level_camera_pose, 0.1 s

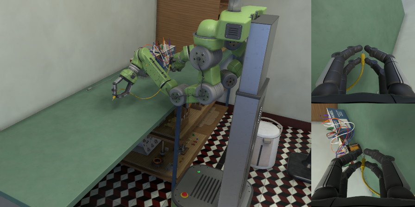R 130 585 1731, -27 57 77, 16 82 -55, 3, tips 18 -9 146, 18 10 147, -18 10 147, -18 -11 147. L -188 642 1399, -53 73 -44, -79 -61 -5, 3, tips 18 10 147, 18 -9 146, -18 -11 147, -18 11 147. Base. Camera 742, 1 44 90, 100 -3 0
R532646683473557577516582445003t500500500i500500500m500500500r500500500 L453661600447573456421439495003t500500500i500500500m500500500r500500500 B500500500

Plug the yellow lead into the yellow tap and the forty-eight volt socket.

R533646683472557577516582445003t500501500m500472483r500529485 L453660600447573456421439495003t500499500m500521490r500481491 B500473500
